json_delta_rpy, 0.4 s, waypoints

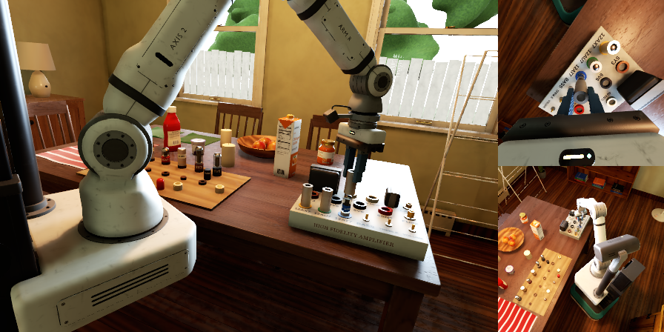R 535 -215 161, -1 0 -100, 36 93 0, 26. Base. Camera -117 -536 400, 65 69 -32, 74 -67 6

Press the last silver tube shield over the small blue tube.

{"arm": {"position": {"x": -0.6, "y": 0.7, "z": -14.2}, "grip": 0.00}, "base": {"forward": 0.1, "left": 0.0, "turn_left": 0.0}}
